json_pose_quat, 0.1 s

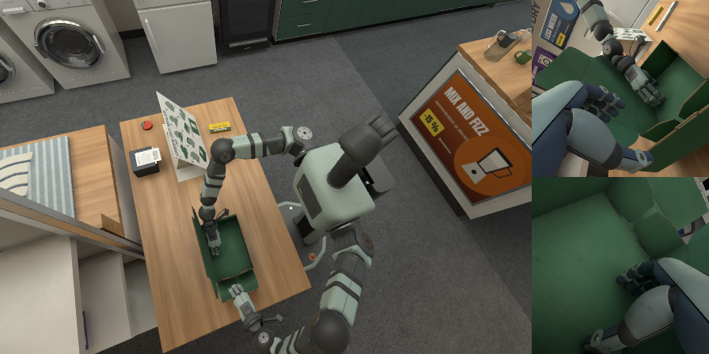R 490 -26 14, 5 1 -100, 7 100 1, 71, tips 13 -4 104, 18 79 106, 4 80 105, -11 81 102. L 460 218 177, 15 -30 -94, -14 94 -32, 59, tips 12 -3 105, 18 -76 105, 3 -75 105, -11 -76 102. Base. Camera 452 197 1197, -23 -35 -91, -93 36 9
{"right": {"position": [0.490, -0.026, 0.014], "rotation": [0.025, 0.034, 0.999, 0.007], "gripper": 0.071, "thumb": [0.013, -0.004, 0.104], "index": [0.018, 0.079, 0.106], "middle": [0.004, 0.080, 0.105], "ring": [-0.011, 0.081, 0.102]}, "left": {"position": [0.460, 0.218, 0.177], "rotation": [0.061, -0.083, 0.982, -0.160], "gripper": 0.059, "thumb": [0.012, -0.003, 0.105], "index": [0.018, -0.076, 0.105], "middle": [0.003, -0.075, 0.105], "ring": [-0.011, -0.076, 0.102]}, "base": [0.000, 0.000, 0.000]}

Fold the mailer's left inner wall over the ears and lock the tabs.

{"right": {"position": [0.488, -0.030, -0.003], "rotation": [0.023, 0.035, 0.999, -0.005], "gripper": 0.069, "thumb": [0.013, -0.001, 0.105], "index": [0.018, 0.080, 0.106]}, "left": {"position": [0.465, 0.257, 0.170], "rotation": [0.071, -0.141, 0.965, -0.208], "gripper": 0.060}}
